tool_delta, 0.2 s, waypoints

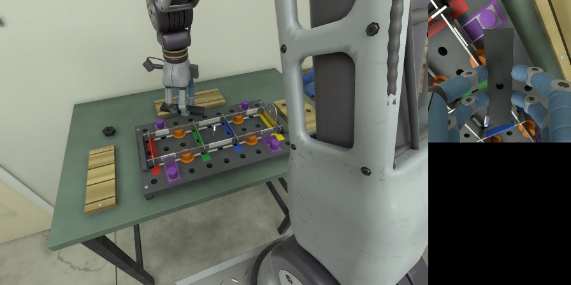R -94 372 487, -1 100 1, 17 0 98, 23, tips 18 -19 145, 18 20 145, -18 20 145, -18 -19 145. Camera 461, 0 73 68, 100 0 0

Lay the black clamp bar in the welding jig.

R409475496501499447486t500530484i500458475m500458476r500541476
